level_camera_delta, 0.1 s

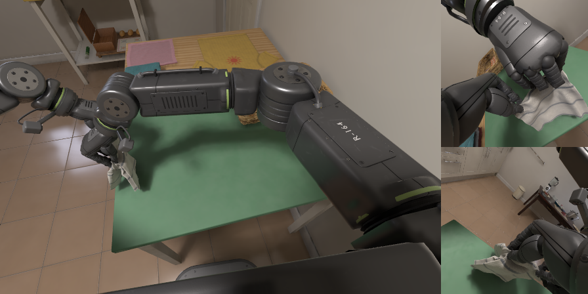R -268 421 248, 1 100 0, -98 1 -22, 0, tips 10 31 105, 18 41 105, 3 43 106, -10 38 102, -23 40 92. L -289 421 332, 0 100 0, -97 0 -25, 0, tips 12 -30 106, 19 -42 105, 2 -41 106, -11 -38 102, -23 -40 92. Base. Head -8 55. Camera 1374, 0 82 57, 100 0 0

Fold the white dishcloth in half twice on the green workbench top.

R467504492500500501500t504517494i499493497m500495497r500500500l500500500 L467503492500500500500t502483495i498509497m502505497r500500500l500500500 B500500500
